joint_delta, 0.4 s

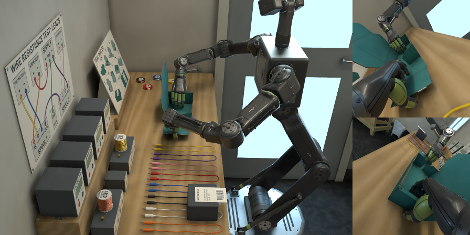R joints 53 51 -63 89 102 -65 -62, 463 -196 16, 1 4 -100, 6 100 4, 50, tips 15 14 124, 21 79 125, 4 80 125, -13 80 122, -28 82 109. L joints 58 37 -69 79 109 -63 -68, 485 96 16, -2 -18 -98, 6 98 -19, 28, tips 16 -17 107, 16 -77 107, 6 -44 74, -10 -40 66, -22 -39 60. Torso joints 450. Base. Camera 449 1630 1051, 2 -85 -53, -100 -3 0

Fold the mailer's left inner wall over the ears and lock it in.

R497494486493478500506501t500500500i501506500m499496501r500500500l500500500 L527498511527500485549501t500501500i500500500m500500501r500500500l500499500 B500500500
